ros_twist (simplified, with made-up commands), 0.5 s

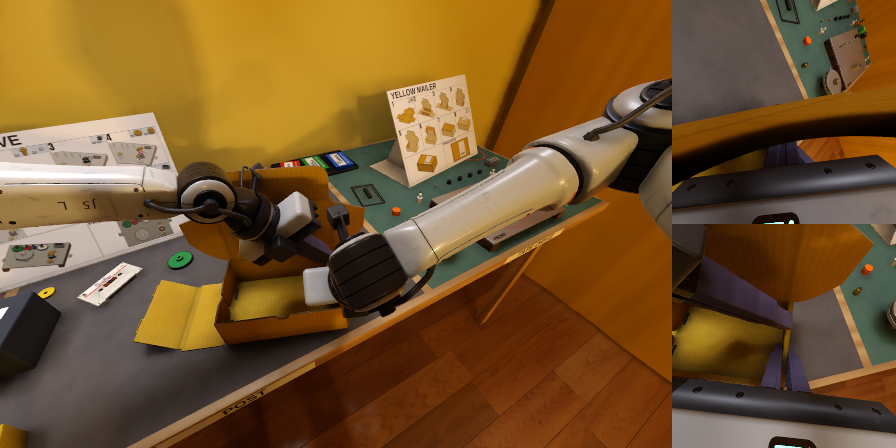R 435 -75 42, 52 -2 -85, -3 -100 0, 8. L 474 -65 88, 15 -62 -77, -8 -78 62, 0. Base. Camera 150 -15 457, 75 -13 -65, -17 -99 0

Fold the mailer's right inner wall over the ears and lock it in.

right_twist: {linear: {x: 0.000, y: 0.000, z: 0.000}, angular: {x: 0.00, y: 0.01, z: 0.00}}
right_gripper: {position: 0.007}
left_twist: {linear: {x: 0.001, y: 0.005, z: -0.039}, angular: {x: 0.00, y: -0.01, z: 0.00}}
left_gripper: {position: 0.000}
cmd_vel: {linear: {x: 0.000, y: 0.000}, angular: {z: 0.000}}
